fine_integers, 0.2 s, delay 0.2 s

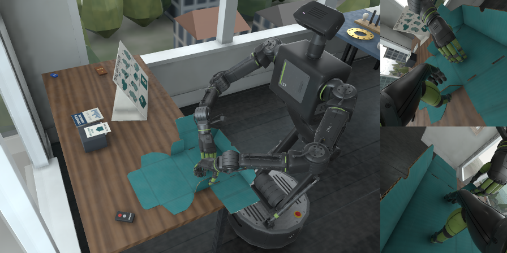R 492 -19 15, 8 2 -100, 15 99 3, 96, tips 15 -12 122, 21 106 124, 4 107 126, -13 107 121, -28 104 102. L 581 121 74, 21 3 -98, -6 100 2, 36, tips 15 -21 125, 21 -72 125, 4 -72 126, -12 -73 121, -28 -75 109. Base. Camera 1064 841 1134, -36 -66 -66, -89 45 3
49176,-1856,1476,2372,30521,348,9600,1493,-1247,12220,2111,10602,12406,363,10695,12556,-1262,10717,12114,-2790,10448,10213,58058,12064,7441,-832,29306,332,3589,1472,-2132,12465,2102,-7222,12515,396,-7220,12552,-1238,-7256,12147,-2779,-7473,10923,0,0,0

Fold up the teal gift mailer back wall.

49020,-2024,-240,2422,30678,90,9001,1608,-789,12328,2115,10586,12454,103,11108,12606,-1258,10732,12111,-2858,10422,10222,58627,12061,5148,-843,29302,323,3544,1473,-2124,12425,2100,-7242,12518,398,-7156,12470,-1241,-7324,12148,-2772,-7542,10928,3,0,1
